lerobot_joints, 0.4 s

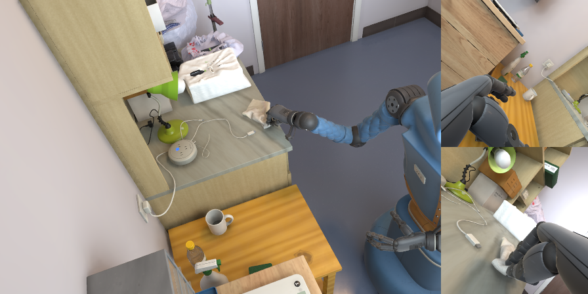R joints 27 24 14 125 -29 -90 40, 538 -553 779, 24 -48 -84, 38 -75 54, 0, tips 16 41 124, 24 52 125, 6 52 125, -13 48 121. L joints -28 12 -26 141 18 -17 62, 355 20 705, 32 -94 -13, -94 -33 12, 96, tips 17 13 122, 29 -106 124, 6 -107 125, -18 -107 121. Torso joints 133. Camera 857 520 1914, -5 -67 -74, -94 28 -19
{"right_j1.pos": 27.2, "right_j2.pos": 24.3, "right_j3.pos": 14.2, "right_j4.pos": 124.8, "right_j5.pos": -29.2, "right_j6.pos": -90.3, "right_j7.pos": 39.8, "right_grip.pos": 0, "right_thumb_x.pos": 15.5, "right_thumb_y.pos": 40.8, "right_thumb_z.pos": 124.2, "right_index_x.pos": 23.9, "right_index_y.pos": 52.2, "right_index_z.pos": 125.4, "right_middle_x.pos": 5.6, "right_middle_y.pos": 52.2, "right_middle_z.pos": 125.0, "right_ring_x.pos": -12.7, "right_ring_y.pos": 47.9, "right_ring_z.pos": 120.5, "left_j1.pos": -28.0, "left_j2.pos": 12.0, "left_j3.pos": -26.4, "left_j4.pos": 140.9, "left_j5.pos": 17.5, "left_j6.pos": -16.9, "left_j7.pos": 62.1, "left_grip.pos": 100, "left_thumb_x.pos": 16.8, "left_thumb_y.pos": 12.6, "left_thumb_z.pos": 122.0, "left_index_x.pos": 29.1, "left_index_y.pos": -105.9, "left_index_z.pos": 123.5, "left_middle_x.pos": 5.6, "left_middle_y.pos": -106.9, "left_middle_z.pos": 124.6, "left_ring_x.pos": -18.0, "left_ring_y.pos": -107.0, "left_ring_z.pos": 121.0, "t1.pos": 133.2}

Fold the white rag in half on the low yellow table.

{"right_j1.pos": 27.4, "right_j2.pos": 23.3, "right_j3.pos": 11.0, "right_j4.pos": 127.4, "right_j5.pos": -31.4, "right_j6.pos": -93.9, "right_j7.pos": 40.1, "right_grip.pos": 0, "right_thumb_x.pos": 19.5, "right_thumb_y.pos": 64.8, "right_thumb_z.pos": 114.5, "right_index_x.pos": 23.0, "right_index_y.pos": 36.7, "right_index_z.pos": 119.5, "right_middle_x.pos": 5.6, "right_middle_y.pos": 45.8, "right_middle_z.pos": 121.4, "right_ring_x.pos": -12.2, "right_ring_y.pos": 47.9, "right_ring_z.pos": 120.5, "left_j1.pos": -28.0, "left_j2.pos": 12.0, "left_j3.pos": -26.4, "left_j4.pos": 141.0, "left_j5.pos": 17.5, "left_j6.pos": -16.9, "left_j7.pos": 62.1, "left_grip.pos": 100, "left_thumb_x.pos": 16.8, "left_thumb_y.pos": 12.6, "left_thumb_z.pos": 122.0, "left_index_x.pos": 29.1, "left_index_y.pos": -105.9, "left_index_z.pos": 123.5, "left_middle_x.pos": 5.6, "left_middle_y.pos": -106.9, "left_middle_z.pos": 124.6, "left_ring_x.pos": -18.0, "left_ring_y.pos": -107.0, "left_ring_z.pos": 121.0, "t1.pos": 133.0}
